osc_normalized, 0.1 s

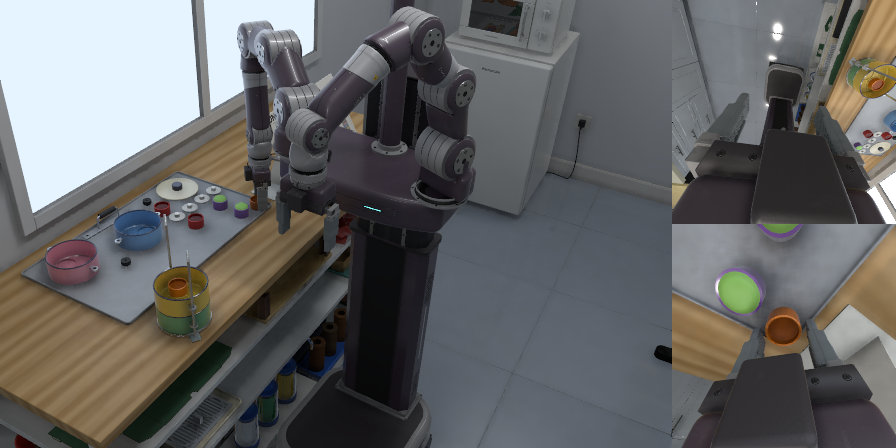R -96 -427 30, 0 0 -100, -71 -70 0, 60. L 408 57 387, 0 0 -100, 0 -100 0, 94. Base. Camera 1352 652 1174, -72 -41 -56, -51 86 4

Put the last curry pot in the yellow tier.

[0.002, 0.003, 0.000, 0.000, 0.000, 0.000, 0.18, 0.000, 0.000, 0.000, 0.000, 0.000, 0.000, -1.00, 0.000, 0.000, 0.000]
